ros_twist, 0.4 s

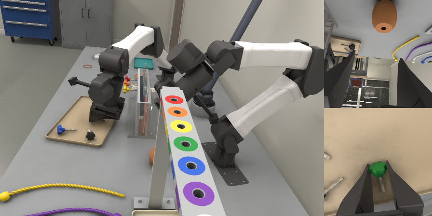R 440 27 20, 15 -24 -96, -33 -93 18, 28. L 260 275 121, 62 -11 -77, 25 97 6, 75. Camera 471 832 510, -29 -83 -48, -96 28 11

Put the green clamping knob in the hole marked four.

right_twist: {linear: {x: -0.001, y: -0.005, z: 0.002}, angular: {x: -0.03, y: -0.01, z: 0.00}}
right_gripper: {position: 0.043}
left_twist: {linear: {x: 0.000, y: 0.000, z: 0.000}, angular: {x: 0.00, y: 0.00, z: 0.00}}
left_gripper: {position: 0.075}
